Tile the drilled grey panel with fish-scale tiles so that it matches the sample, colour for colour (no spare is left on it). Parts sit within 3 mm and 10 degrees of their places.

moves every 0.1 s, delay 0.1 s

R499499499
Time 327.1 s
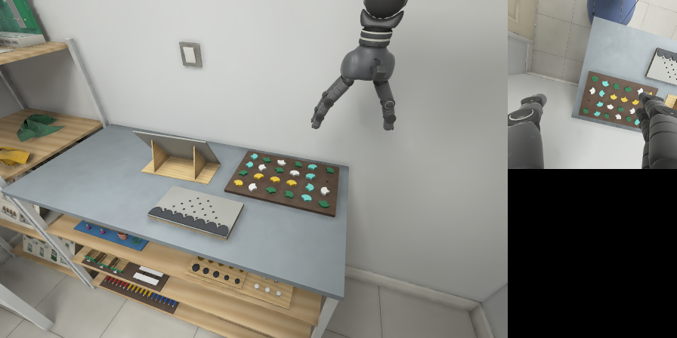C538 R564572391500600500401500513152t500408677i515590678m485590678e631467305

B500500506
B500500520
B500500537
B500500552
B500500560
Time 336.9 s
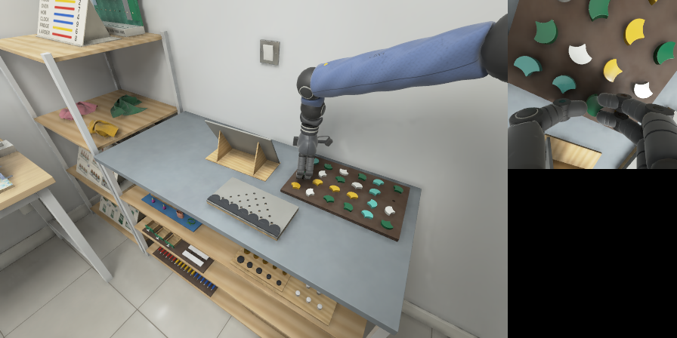C539 R548648430499600496486496401014t500481658i515517660m485518660e607519351

R483490482500504500500
R472491472500506500500
R464492466500507500500
R459493465500508500500
R455494467499508500500e487501505
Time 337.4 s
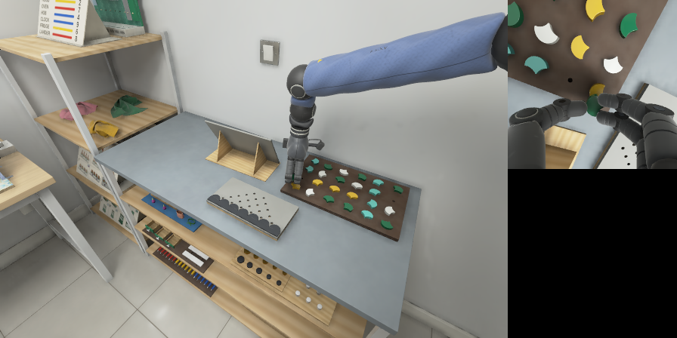C539 R535644418499600497476496403014t500481658i515517660m485518660e608516350

R452496471499508500500e480502508
R449497475499508500500e476505510
R448498479499509500500e474507511
R446499483499509500500
R445499487500508500500
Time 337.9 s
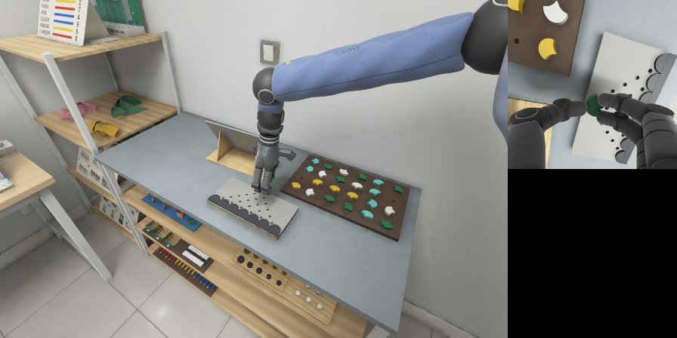C539 R512642405499600496462496407014t500481658i515517660m485518660e598517353

R446500491500508500500
R449499495500507501500e461508510
R453500498500506501500
R461500501500506501500
R470501502500505500500
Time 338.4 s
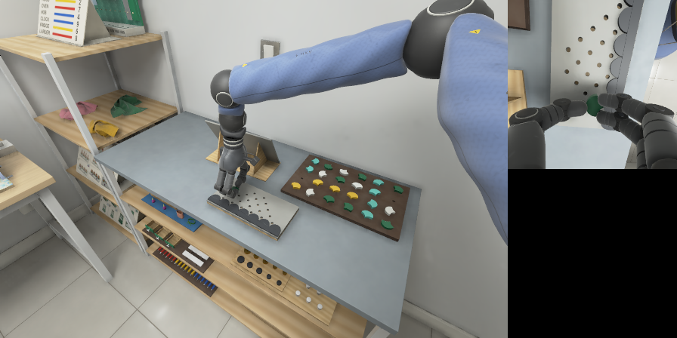C539 R483643401498600496449496414014t500481658i515517660m485518660e578520359

R479501501500503500500
R487501501
R493500500501501501500
hold
hold
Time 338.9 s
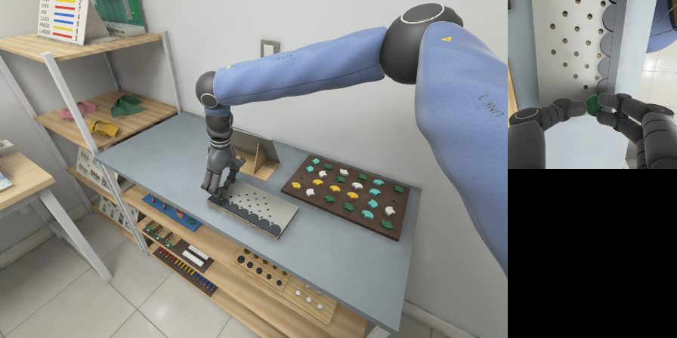C539 R475644402497600496445495417014t500481658i515517660m485518660e570523360

hold
hold
R499500499
R499500499500500499500
R500500499
hold
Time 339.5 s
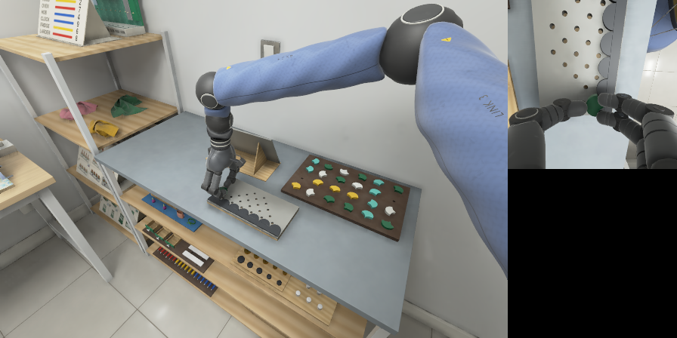C539 R475644402498600496445496417014t500481658i515517660m485518660e570523360

hold
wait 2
Rm500495497
hold
hold
R499500499
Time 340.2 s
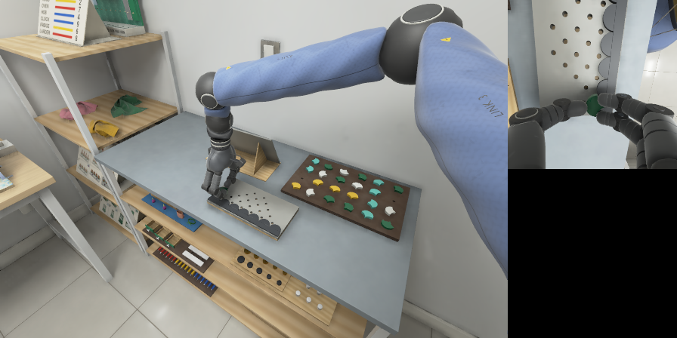C539 R475644402498600496445496417014t500481658i515517660m485518660e570523360

R499502499500501500500
R500504499500502500500
R500505499500502500500
R500505499
R499505499
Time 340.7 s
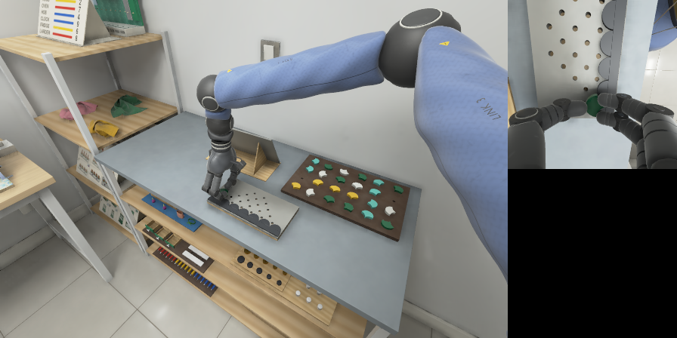C539 R476646402498600496443496418014t500481658i515517660m485518660e570525361

R499505500
R499505500
R499504499
R499504499
R499503499
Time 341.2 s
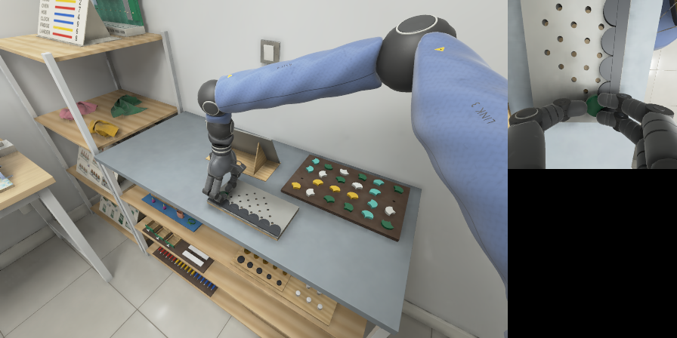C539 R476649402498600496443496418014t500481658i515517660m485518660e570527361

R499502499
hold
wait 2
Rt500502499i500498499m500497499
R499498499t500501500i500499500m500499500
R499496499t500499500i500501500m500501500
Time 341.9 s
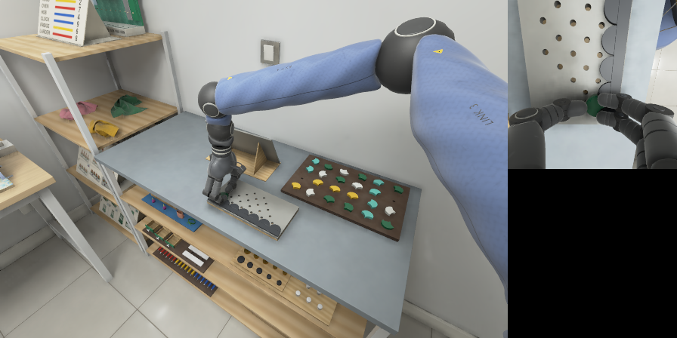C539 R476650402498600496443496418014t500481658i515517660m485518660e570528361

R501493500500501500500t500497500i500503500m500503500
R507490502500503500500
R516488504500507500500i500503500m500503500e514493497
R529488506500512500500
R541488508500517500500
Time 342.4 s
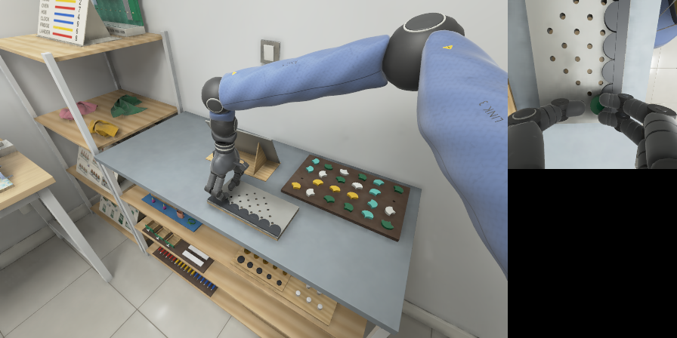C539 R479647403497600497439496421020t500478658i515520660m485520660e574525361

R550490509500520500500
R553492509500521499500
R553494509499521499500e542502490
R552495510499521500500e541503489
R553496511500521499500e540505488
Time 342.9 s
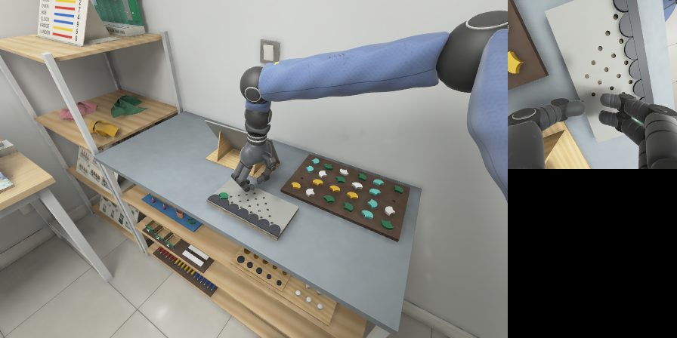C539 R505643408496600498415495448021t500478658i515521660m485521660e596525356

R553498513500522499500e533496487
R551499517500522499500e526490487
R549498520500521499500e523495489
R547499524500521500500e521505492
R546500529500521500500
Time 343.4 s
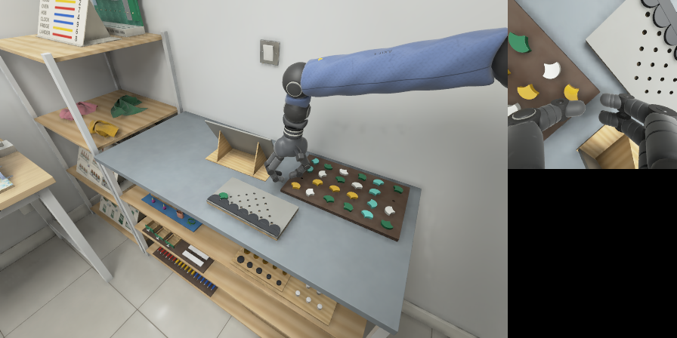C539 R532642417496600499401496485021t500478658i515521660m485521660e614523349

R541501532500520499500
R534500533500519499500
R525500530501516499500
R519501526501513499500
R512501519501510499500
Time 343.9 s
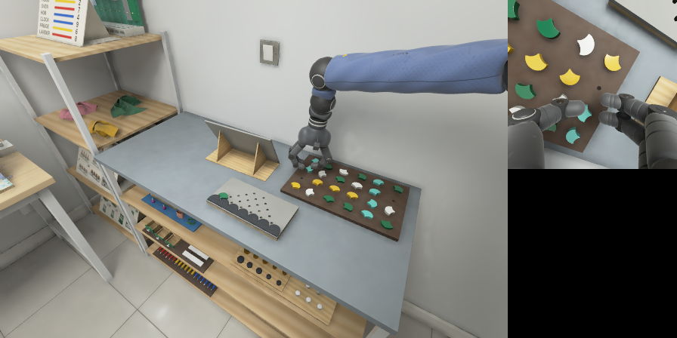C539 R553643434495600500402495521021t500478658i515521660m485521660e618528348

R507501513501507499500
R503501507
hold
R499499500500500500500
R499499499
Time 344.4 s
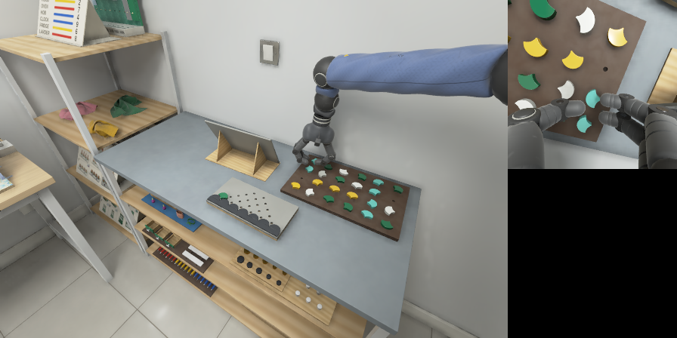C539 R558644440496600501405496531021t500478658i515521660m485521660e616530350

hold
hold
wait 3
R498498500
hold
R499498499
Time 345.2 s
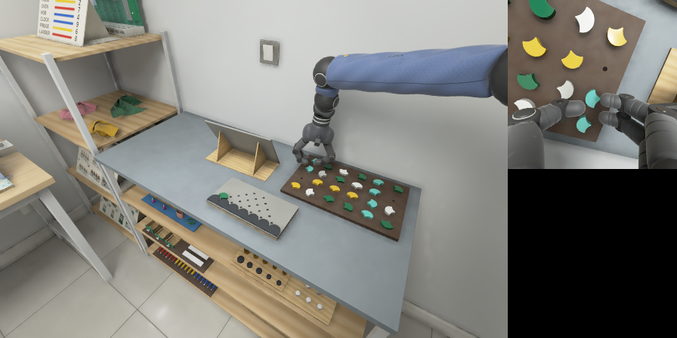C539 R557644441496600501405496531021t500478658i515521660m485521660e616530350

Re497498501
hold
R499501499
R500507499501501500500
R500512500
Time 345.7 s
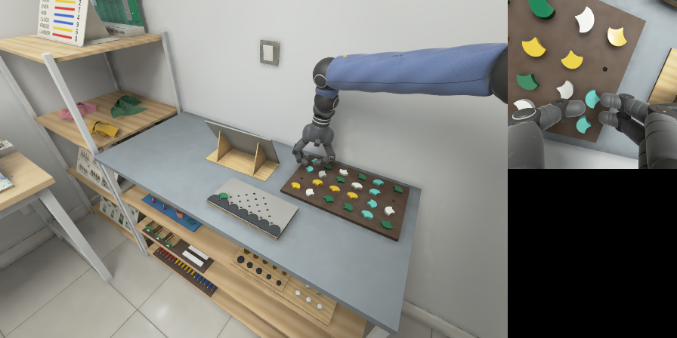C539 R557645441496600501405496532021t500478658i515521660m485521660e616529350

R500513500
R499511500
R499508499
R499505498t500506500i500495500m500495500
R500502499
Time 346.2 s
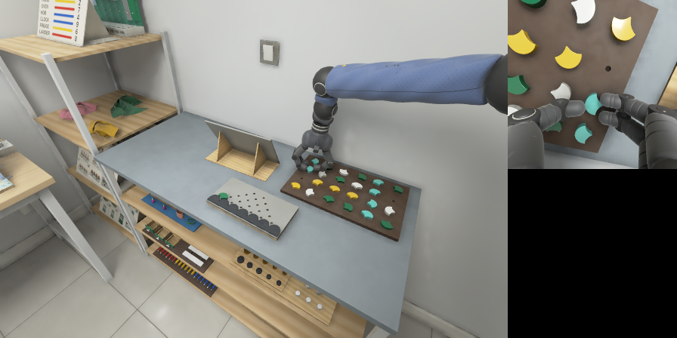C539 R558651441496600502405495532021t500478658i515521660m485521660e616534350

R500500499i500495500m500495500
Rt500499500i500499500m500499500
Rt500501499i500498499m500498499
Rt500503498i500497498m500497498
R499500499t500504498i500496498m500496498
R499498499
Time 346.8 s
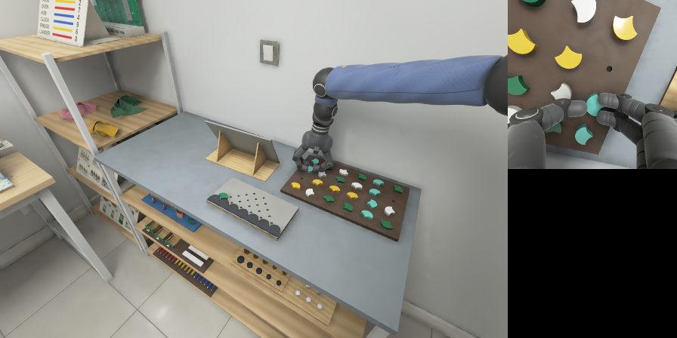C539 R558652441496600502405495532014t500481658i515517660m485518661e616534351

R499494499t500505498m500495498
R499489499
R499486499
R496486496500498500500
R492488490500495500500
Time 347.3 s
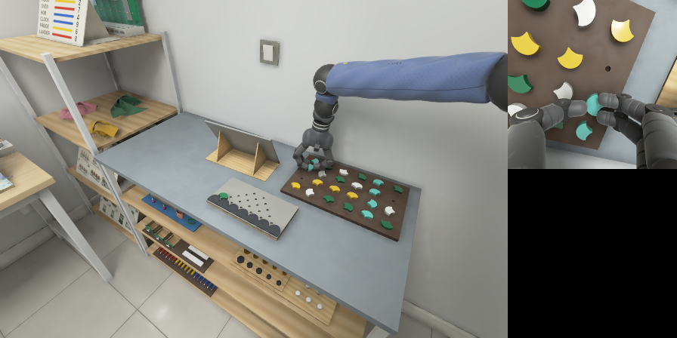C539 R558649441496600502405495532014t500481659i515517660m485518661e617532350

R485490481500491499500
R477492472500485500500
R469493466500481500500e499489498
R464494464499479500500
R459495466499478500500
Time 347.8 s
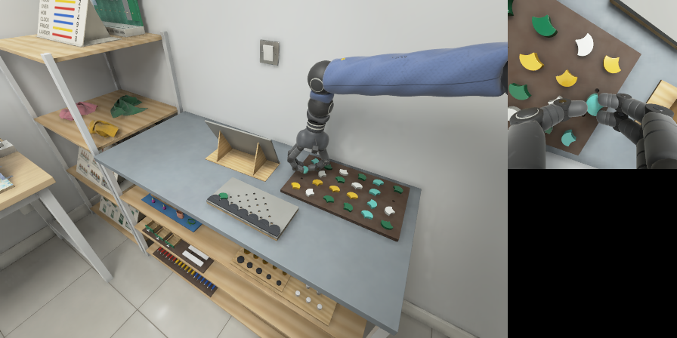C539 R551645432496600501401495515014t500481659i515517660m485518661e619527348

R457497468499478500500
R455497471499479500500
R454497474499479500500e477493508
R452499476500478501500e473493509
R451499478500478501500
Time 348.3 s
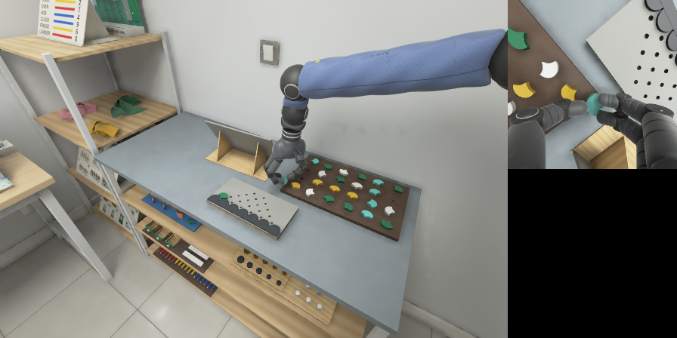C539 R526643414496600499404496472014t500481659i515517660m485518661e610522351

R451500479499478500500
R450500480499478500500
R451501482500479500500
R454501483500480501500e464496508
R459500485500482501500e465497507
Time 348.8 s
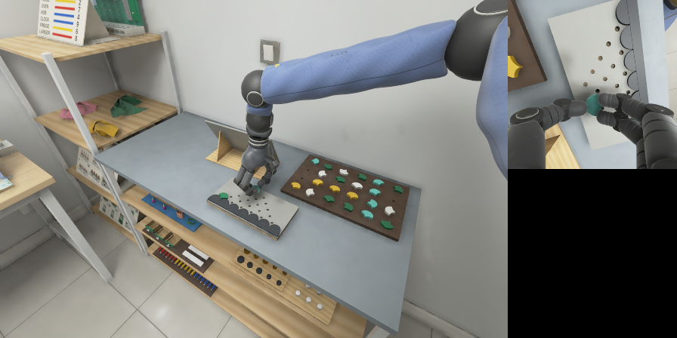C539 R501644403497600497423496436014t500481659i515517660m485518661e592520356

R465500488500485500500e471498505
R473501490500489500500
R481501493500492500500
R488500495500495501500
R494500497
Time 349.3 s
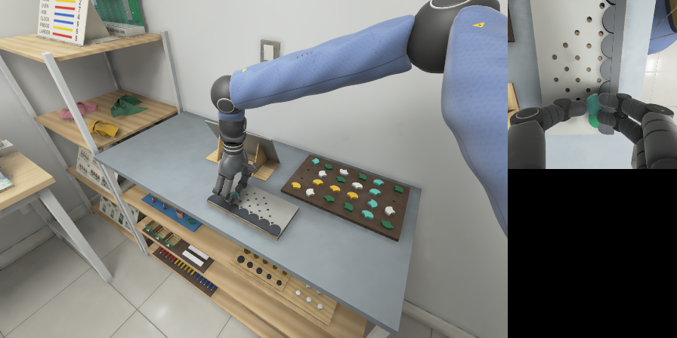C539 R484645397498600496442496419014t500481659i515517660m485518661e578518358

hold
R498499499500499500500
hold
hold
hold
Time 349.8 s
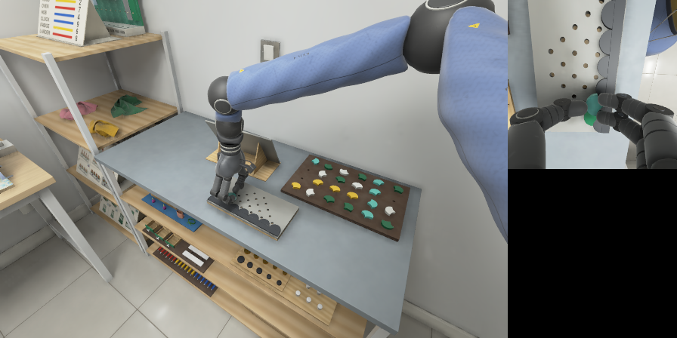C539 R483645397497600496444495417014t500481659i515517660m485518661e577518358

hold
hold
R500499499
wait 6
R500501499500501499500
R501503499501502499500
R501504499501502500500
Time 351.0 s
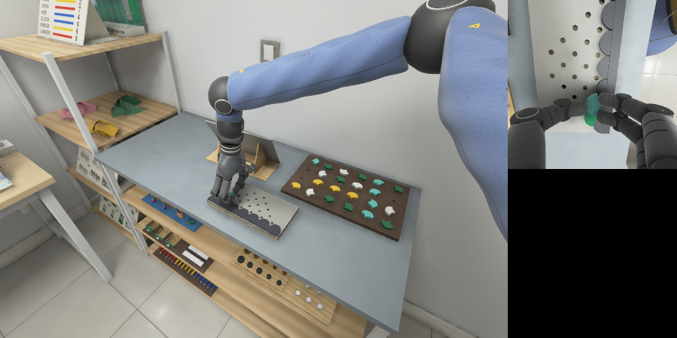C539 R483645397498600496444496418014t500481659i515517660m485518661e577518358

R501504499501502500500
R500504500
R499504500
R499504499
R499505499
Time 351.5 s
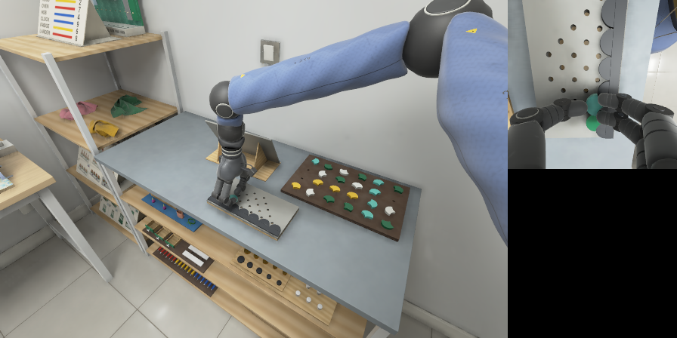C539 R484648397498600497441497419014t500481659i515517660m485518661e577520359

R499504499
R499503499
R499501499
hold
hold
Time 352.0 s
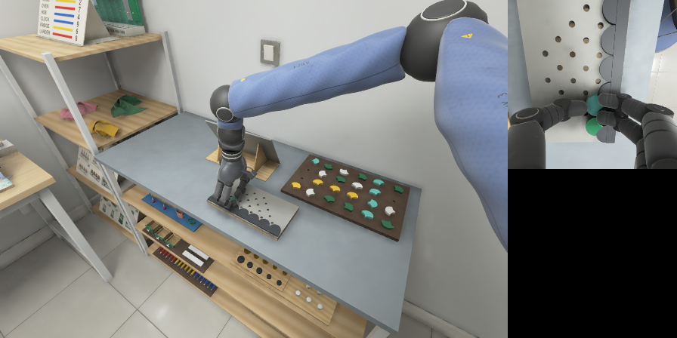C539 R484650397498600497441497419014t500481659i515517660m485518661e577521359

Rt500503499i500497499m500497499
R499498499t500501500i500499500m500499500
R499496499t500499500i500501500m500501500
R500493499t500497500i500503500m500503500
R507490500t500496500i500504500m500504500
R517487500
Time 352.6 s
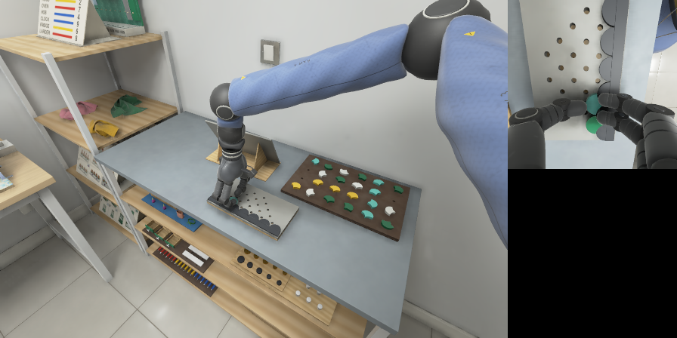C539 R484649397498600498442497419017t500479659i515519660m485519661e578521359

R531487500500499500500e526490493
R542488501m500500499e535489490
R550490501e541492488
R554492501499499500500e543494486
R555494501
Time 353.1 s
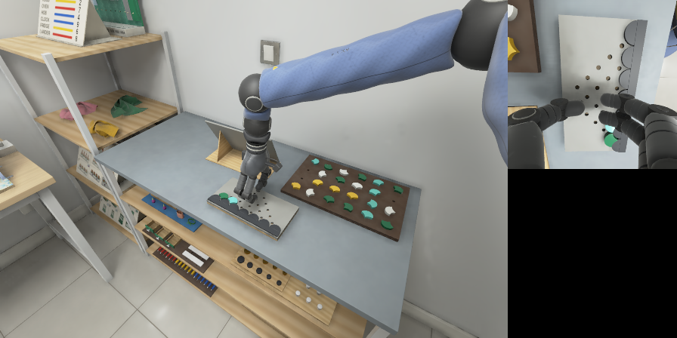C539 R505643398498600498442497418022t500477659i515521661m485521660e593515354

R554495501
R554496501500499499500
R554498501e537497483
R554499501499499499500e536497482
R554499501499499500500e535499481
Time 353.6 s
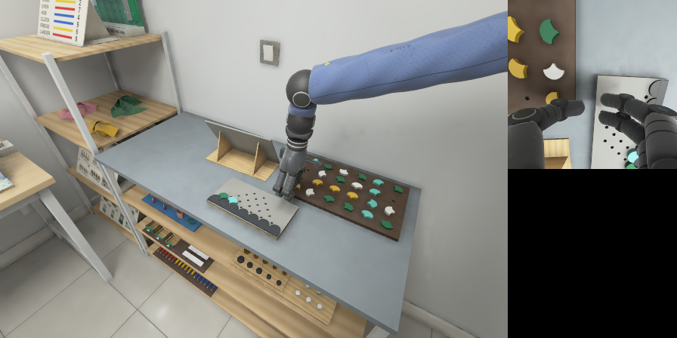C539 R534642399497600497444496417022t500477659i515521661m485521660e616513345

R552500501e533501481
R548501501500499499500e529502483
R541501500e524503486
R533501500e519502488
R524501500
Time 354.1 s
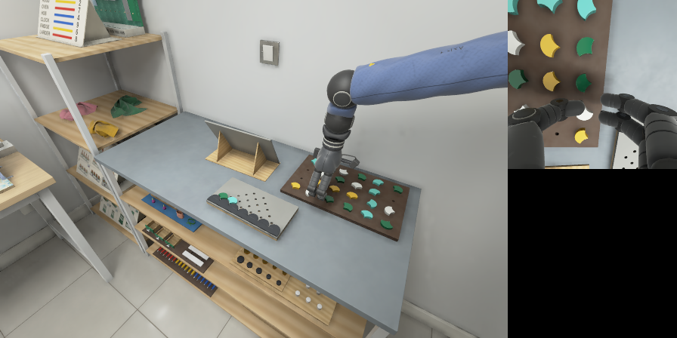C539 R558643399497600496445495416022t500477659i515521661m485521660e633512335

R515501500
R508501500
R503501499
hold
hold
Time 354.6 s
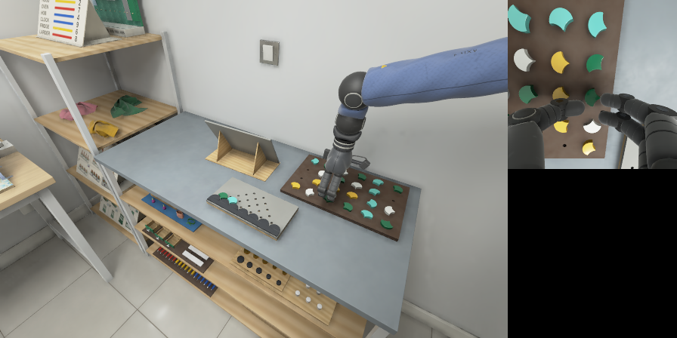C539 R566644400498600496445496416022t500477659i515521661m485521660e638513332

hold
hold
hold
R499498500
R498498500
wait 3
R500504500
R500510500
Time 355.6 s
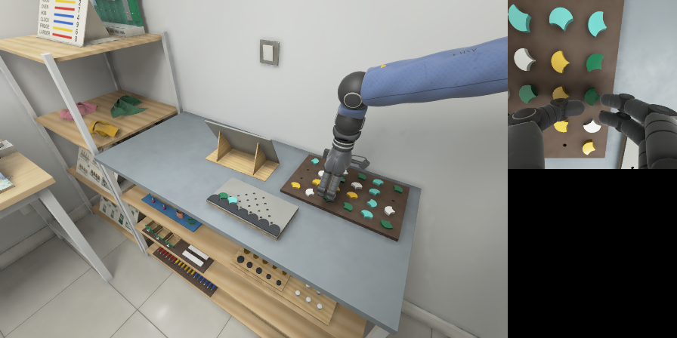C539 R566644400498600496445496416022t500477659i515521661m485521660e637513332

R500514500500500501500
R500513500
R500511499
R499507499t500505499i500495499m500496500
R498503499t500506499i500494499m500495500
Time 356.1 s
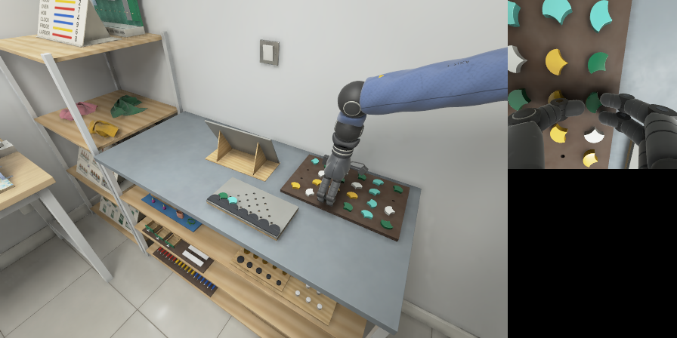C539 R567651400497600496445495417022t500477659i515521661m485521660e638517334

Rt500505500m500495500
R499500499t500504500i500495500m500495500
Rt500499500i500499500m500499500
Rt500501498i500498498m500498498
Rt500503497i500496497m500497497
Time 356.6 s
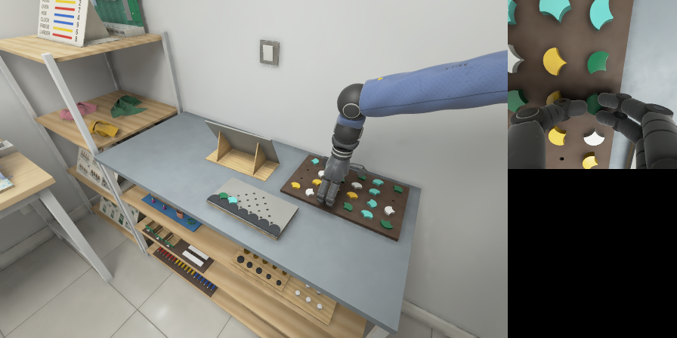C539 R567652400497600496445495416014t500480659i515517661m485517661e638518334

R499499499t500504498m500497498
R499495499t500505498m500496499
R499491499i500496498e498495500
R499487499
R497486499m500496498
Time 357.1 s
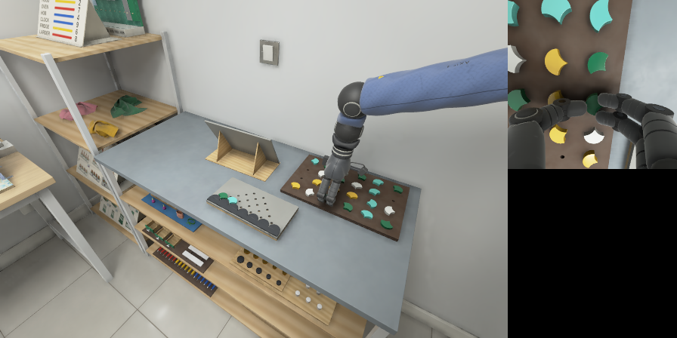C539 R567650400497600496445495416014t500480658i515517660m485516660e638517334

R491488499
R483490498
R471491496
R460492495
R452494494500501499500e471498518
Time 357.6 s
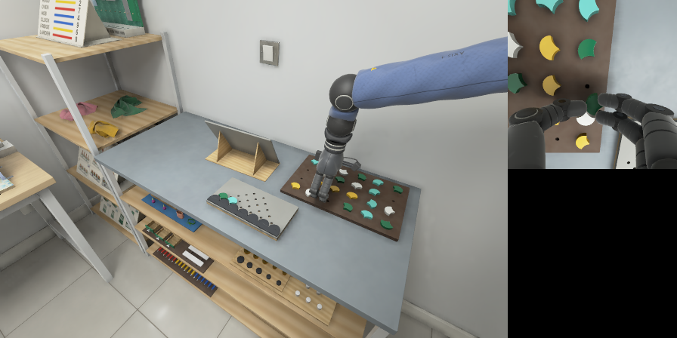C539 R560645399497600496445495416014t500480659i515517660m485516660e634514335

R449495493e468498519
R447495493e467501519
R448497493e469504518
R449499494e468504517
R449499494e466504517
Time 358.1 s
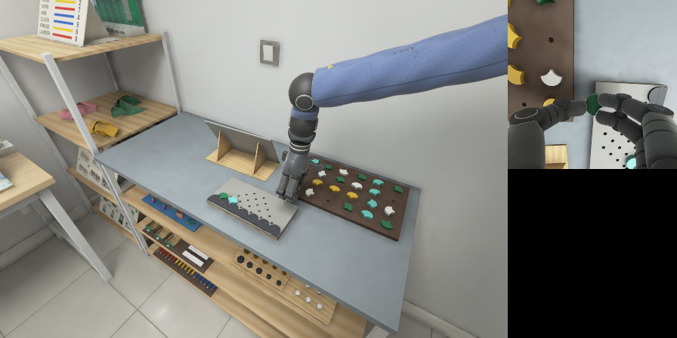C539 R531643396498600497444496417014t500480659i515517660m485516660e618513344

R448500493e465507517
R448500493e464507516
R451501493e465506514
R454500494500501501500e467506512
R461500495
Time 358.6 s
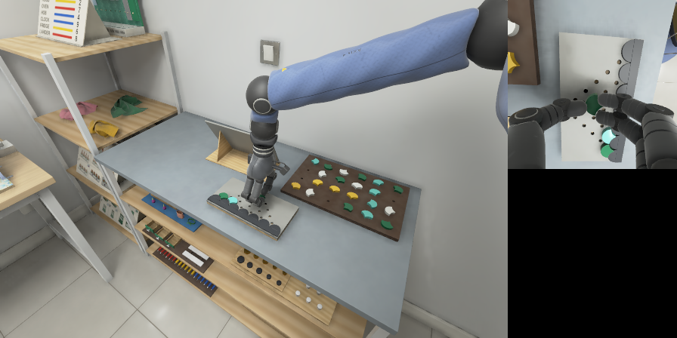C539 R505644393498600496444496417014t500480659i515517660m485516660e598515353

R468501496
R477501497
R484501497
R491501498
hold
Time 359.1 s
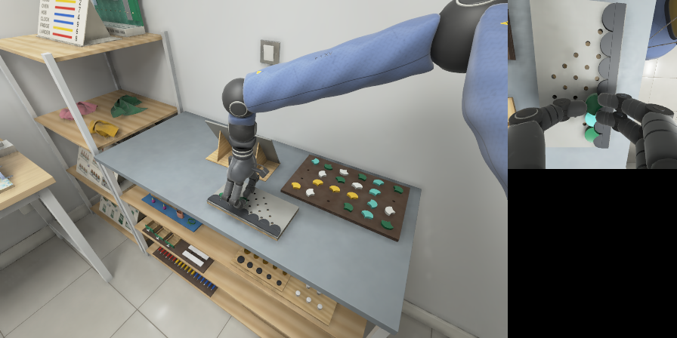C539 R492645391498600496444495417014t500480659i515517660m485516660e587517356

R498500499
hold
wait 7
R500499499
hold
hold
